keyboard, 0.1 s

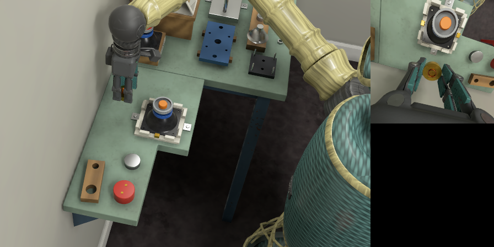R -54 1157 1009, -1 100 0, -18 0 -98, 40. Camera 1273, 7 79 61, 100 -9 0

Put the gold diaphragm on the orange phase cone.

> d21 r8 s3 x2
